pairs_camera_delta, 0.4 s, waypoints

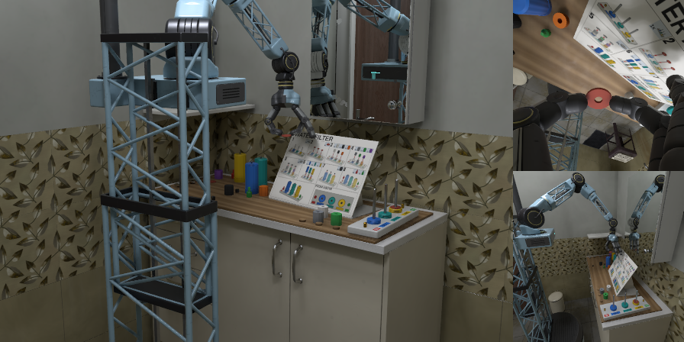R 117 -141 2401, 2 100 7, 98 -1 -18, 28, tips 0 -27 158, 30 102 173, 0 25 160, -30 102 173. Base. Camera 1493, 0 -98 -20

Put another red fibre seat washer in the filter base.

position x=+69 y=+32 z=-73 rotation rx=-0.1 ry=+0.2 rz=+0.0 grip=-14 thumb thumb_x=+0 thumb_y=+2 thumb_z=-1 index index_x=+0 index_y=+4 index_z=-2 middle middle_x=+0 middle_y=-4 middle_z=-1 ring ring_x=+0 ring_y=+4 ring_z=-3 | base forward=+0 left=+0 turn_left=+0.0
